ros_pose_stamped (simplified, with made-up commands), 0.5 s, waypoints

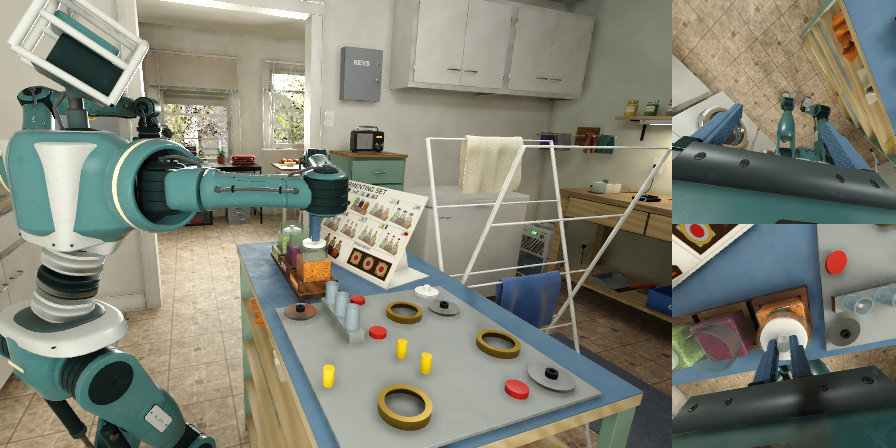R 444 -326 163, 0 0 -100, -65 -76 0, 16. L 352 221 288, 0 0 -100, 0 -100 0, 110. Base. Camera -434 -868 469, 85 46 -25, 48 -88 3
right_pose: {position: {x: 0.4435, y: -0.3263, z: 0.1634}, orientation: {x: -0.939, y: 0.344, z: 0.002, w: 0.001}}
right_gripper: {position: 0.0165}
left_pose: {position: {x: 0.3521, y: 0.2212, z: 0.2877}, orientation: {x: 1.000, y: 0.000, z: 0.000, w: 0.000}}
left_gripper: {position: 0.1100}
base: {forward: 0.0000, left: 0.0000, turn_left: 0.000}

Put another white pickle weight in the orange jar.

right_pose: {position: {x: 0.4431, y: -0.3264, z: 0.1323}, orientation: {x: -0.939, y: 0.344, z: 0.002, w: 0.002}}
right_gripper: {position: 0.0005}
left_pose: {position: {x: 0.3522, y: 0.2213, z: 0.2877}, orientation: {x: 1.000, y: 0.000, z: 0.000, w: 0.000}}
base: {forward: 0.0000, left: -0.0001, turn_left: 0.000}
